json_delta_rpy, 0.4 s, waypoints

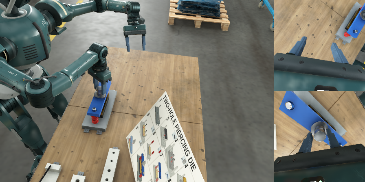R 422 10 139, -1 1 -100, -93 37 1, 41. L 482 303 212, 32 -44 -84, -81 -58 0, 72. Base. Camera 876 -784 925, -24 71 -66, 93 37 6

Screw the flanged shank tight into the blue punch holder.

{"right": {"rotation": {"roll": 0.0, "pitch": 0.0, "yaw": -27.5}, "grip": 0.00}, "left": {"position": {"x": -0.2, "y": 0.1, "z": -0.1}}}
